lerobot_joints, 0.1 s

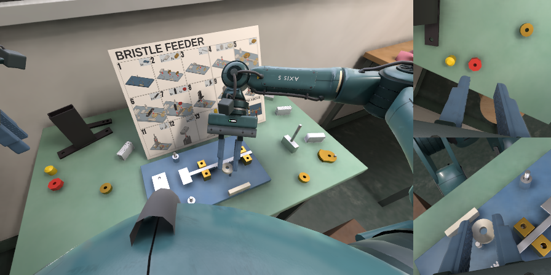R joints 79 40 -90 100 -55 93 -101, 318 -114 881, -67 23 -70, 33 94 0, 25. L joints 130 63 -122 114 -73 87 -19, 399 299 983, 0 0 -100, -90 -43 0, 30. Torso joints 333. Base. Head -12 50. Camera 105 -16 1257, 63 -13 -77, -21 -98 0
{"right_j1.pos": 78.9, "right_j2.pos": 40.1, "right_j3.pos": -90.2, "right_j4.pos": 100.4, "right_j5.pos": -55.2, "right_j6.pos": 93.1, "right_j7.pos": -101.2, "right_grip.pos": 23, "left_j1.pos": 130.1, "left_j2.pos": 63.1, "left_j3.pos": -122.4, "left_j4.pos": 113.9, "left_j5.pos": -72.7, "left_j6.pos": 87.4, "left_j7.pos": -19.3, "left_grip.pos": 27, "t1.pos": 333.2, "forward.pos": 0.0, "left.pos": 0.0, "turn_left.pos": 0.0, "pan.pos": -12.1, "tilt.pos": 49.9}

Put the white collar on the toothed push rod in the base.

{"right_j1.pos": 78.8, "right_j2.pos": 41.0, "right_j3.pos": -90.1, "right_j4.pos": 99.6, "right_j5.pos": -55.3, "right_j6.pos": 94.2, "right_j7.pos": -102.4, "right_grip.pos": 0, "left_j1.pos": 130.1, "left_j2.pos": 63.2, "left_j3.pos": -122.4, "left_j4.pos": 113.9, "left_j5.pos": -72.7, "left_j6.pos": 87.4, "left_j7.pos": -19.3, "left_grip.pos": 27, "t1.pos": 333.2, "forward.pos": -0.1, "left.pos": 0.0, "turn_left.pos": 0.0, "pan.pos": -12.1, "tilt.pos": 49.9}
